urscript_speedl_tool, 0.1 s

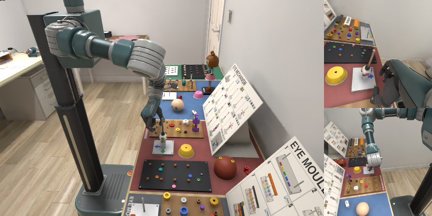R -38 546 721, 23 96 -17, -58 -1 -81, 19, tips 17 23 106, 17 71 108, 6 44 73, -10 41 63, -21 39 58. Base. Camera 615, -2 52 85, 100 4 0

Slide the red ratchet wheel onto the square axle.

speedl(in_tool([-0.057, -0.209, 0.058, 0.06, -0.34, -0.29]), a=5)
rq_move(201)
set_thumb([0.000, 0.000, 0.000])
set_index([0.000, 0.000, 0.000])
set_middle([0.000, 0.000, 0.000])
set_ring([0.000, 0.000, 0.000])
set_little([0.000, 0.000, 0.000])
set_base([0.000, 0.000, 0.00])
